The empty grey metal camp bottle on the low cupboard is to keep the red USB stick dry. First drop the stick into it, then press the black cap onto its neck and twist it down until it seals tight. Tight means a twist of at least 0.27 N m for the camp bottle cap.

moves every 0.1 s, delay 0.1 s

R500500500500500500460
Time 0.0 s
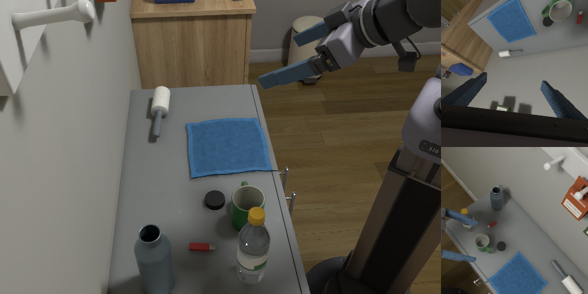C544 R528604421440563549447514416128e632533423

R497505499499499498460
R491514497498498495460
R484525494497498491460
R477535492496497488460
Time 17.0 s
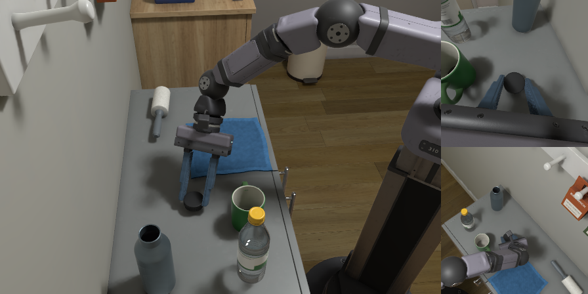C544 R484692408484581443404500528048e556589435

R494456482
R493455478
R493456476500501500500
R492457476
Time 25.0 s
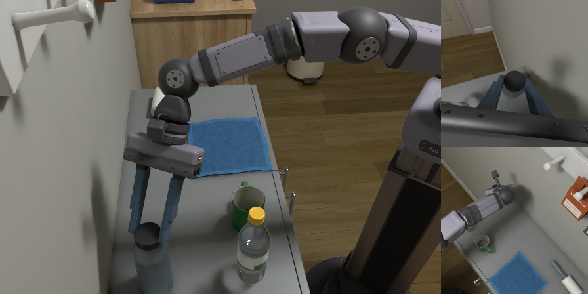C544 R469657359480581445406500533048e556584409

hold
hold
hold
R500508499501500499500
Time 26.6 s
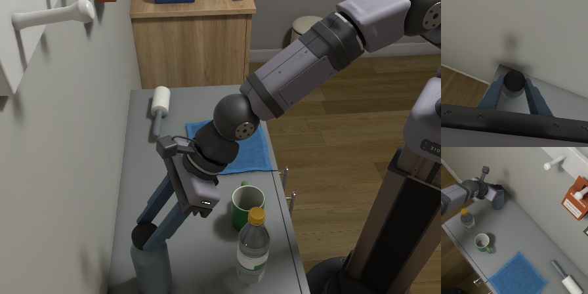C544 R467658360444581483472500596048e569566396

R501523502501523496500
R502523502501527496500
R502523503501533496500
R502522503501537496500
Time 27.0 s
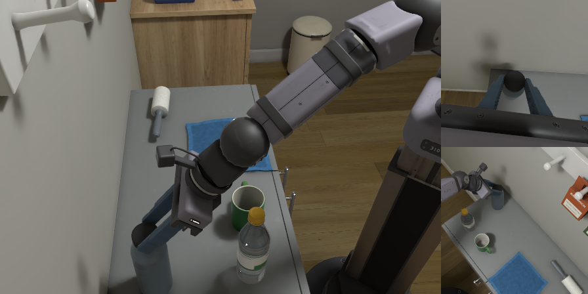C544 R467657360441581506511500599048e570571388

R502513504500534498500
R502503504500527499517
R502501504500516499500
hold
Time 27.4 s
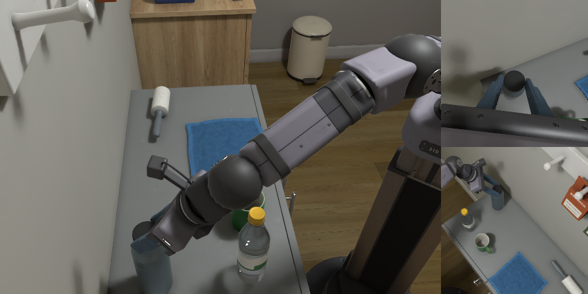C544 R467658361448581528548500588065e567584381

hold
R501499500500499500500
R499500500500490500500
R498499499500480500500
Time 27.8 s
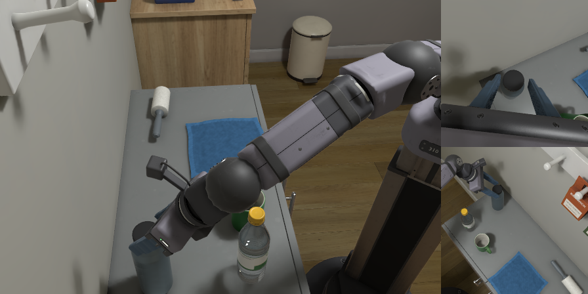C544 R467658361447581526543500590065e568581382

R500498499500469500500
R501499498500463500500
R501500499500466500500
R500501499500472500500
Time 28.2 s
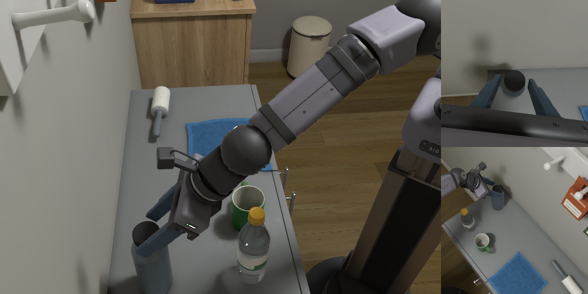C544 R468657361441581499497500600065e571566392

R499501498500477500500
R499500499500480500500
R500500500500481500500
R501500500501481500500
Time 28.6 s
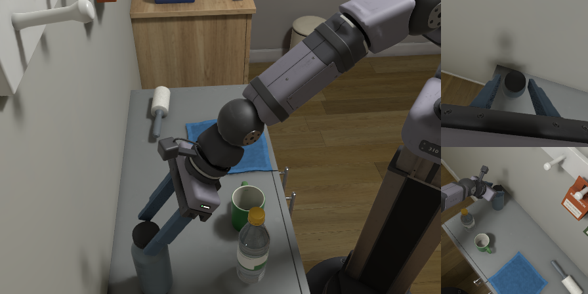C544 R468657360445581480466500594065e570564398

R500500499501480500500
R500501499500478500500
R500501499500476500500
R501500498500471500500
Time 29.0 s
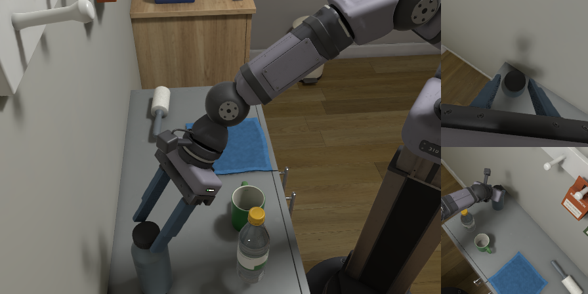C544 R468657360454581464439500579065e567566403

R502500497500465500500
R501500498500464500500
R501500499500469500500
R502501499500479500469
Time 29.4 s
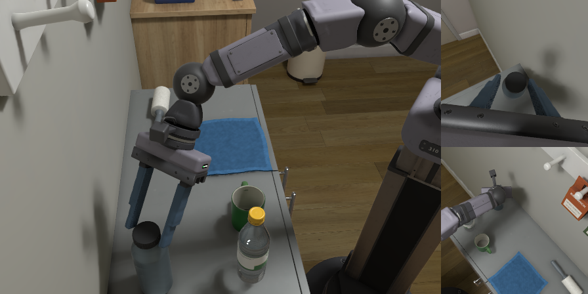C544 R468657359476581447409500541065e558580408

hold
hold
hold
hold
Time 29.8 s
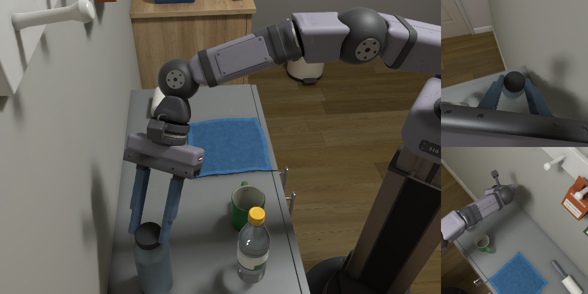C544 R468657359480581445406500534048e556585409

hold
R500508500501500500500
R500516500501501499500
R499520500502509498500
R499523500502520498500
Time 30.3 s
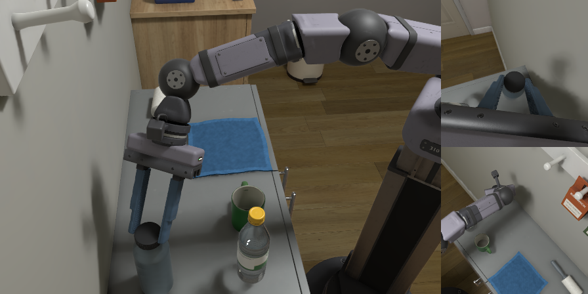C544 R468658359478581445408501539048e557584409

R500524499503530498500
R500524500504537498500
R500525501504535498500
R501526501504529498500
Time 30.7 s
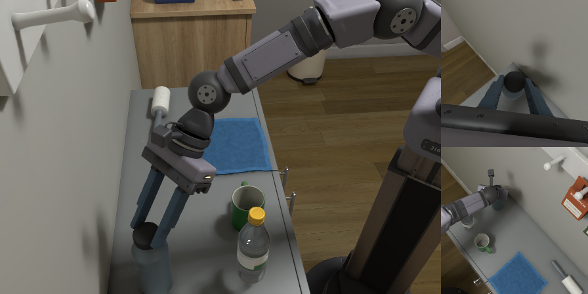C544 R467658360455581462437502578048e565569403

R501526501503524497500
R501527501503521497500
R502527501503519497500
R502528501503518496500
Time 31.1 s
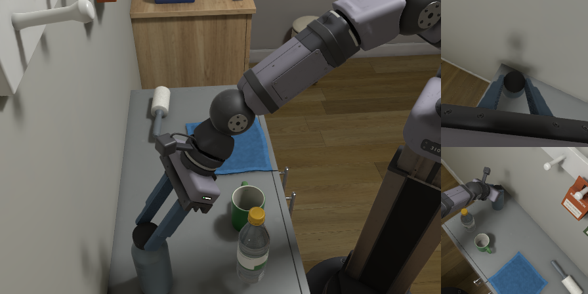C544 R467658360445581479465501594048e569566398

R502528501503520496500
R502529501502522496500
R502530502502523495500
R502529502502522495500
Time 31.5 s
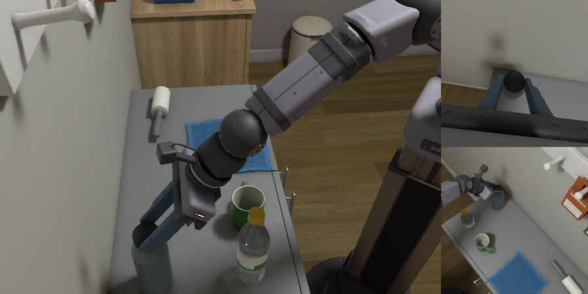C544 R467658360441581497495501600048e569568392

R503516502501515497500
R503500502500506499500
R502494502500497499500
R501493501501490500500
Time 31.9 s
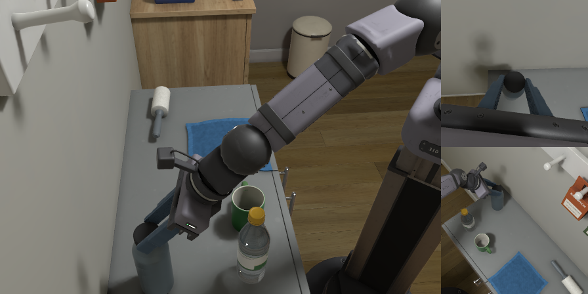C544 R467657361442581503506500600048e571567390

R500494500500483500500
R500498499500478500500
R491499502500479500500
R480499506501481501500
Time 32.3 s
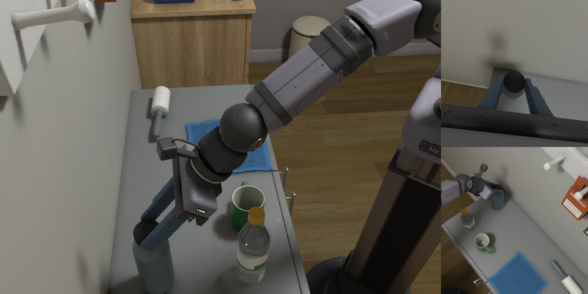C544 R466656361443581487478500598048e570565396

R473500509501482501500
R470502511500483501500
R468502512500484501500
R474509509500489500500
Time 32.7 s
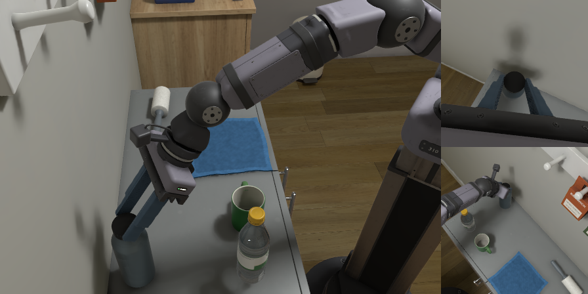C544 R454656365448581474455500589048e561576402

R482519503501496499500
R489522499501504499500
R494529500502512497500
R494532500502520498500
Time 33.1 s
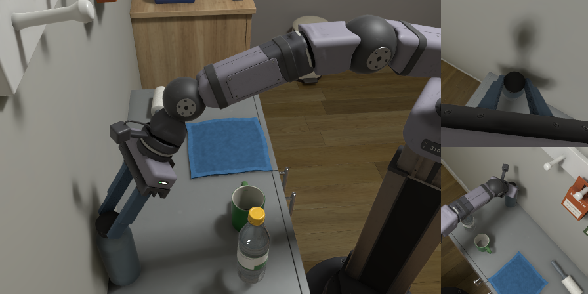C544 R449658366447581475458501591048e557586402

R494532500502526498500
R494532501502529498500
R494532503501531499500
R494532505501525500500
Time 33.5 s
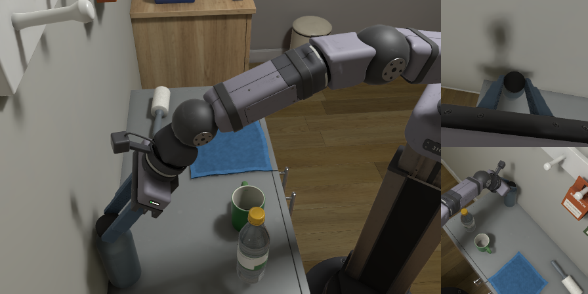C544 R449658365441580497496501600048e559588394

hold
R494532507501505497500
hold
hold
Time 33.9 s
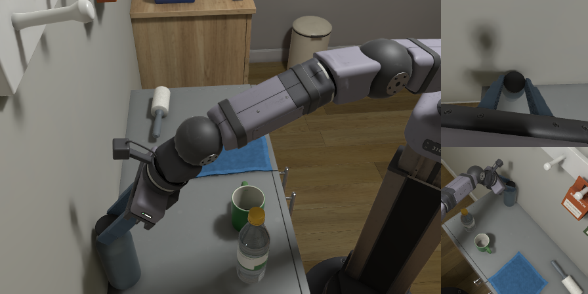C544 R449658365439579503506502600048e560590391

hold
R501513507
R507498507502501497500
R508493505502495497500
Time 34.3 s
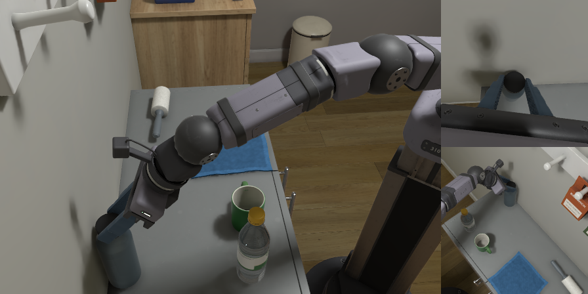C544 R449658366440580504507501600048e561584392

R507492501501488498500
R502494499500481500500
R499499499500477500500
R499500500500476500500
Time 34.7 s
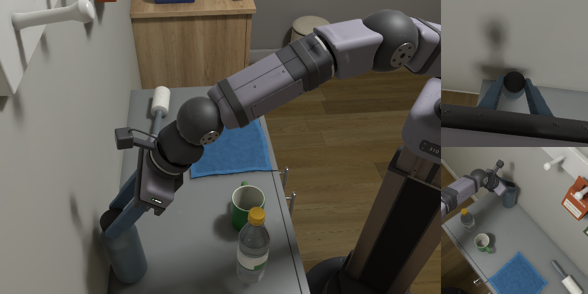C544 R451656366443581490483500598048e562578397

R501499499500476501500
R501500499501479501500
R499504499501483500500
R495514499501490499500
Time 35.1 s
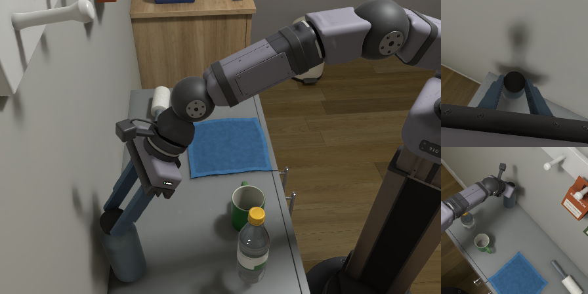C544 R451656366448581473454500589048e560579403

R491522499501498499500
R491526500501507498500
R492533500502515497500
R492534501502523497500
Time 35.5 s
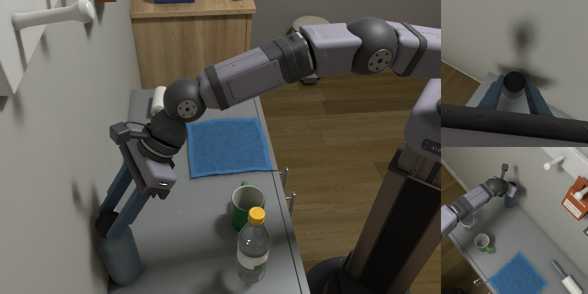C544 R449658365447581476460501592048e557588401

R492535503502528498500
R493535505502531499500
R493535507501531500500
R492534508502522499500
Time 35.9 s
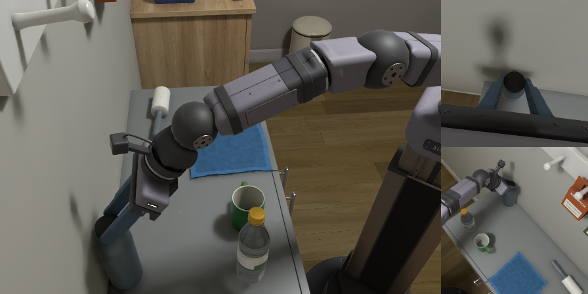C544 R449658364440580498499502600048e559589393

hold
hold
hold
R500515510
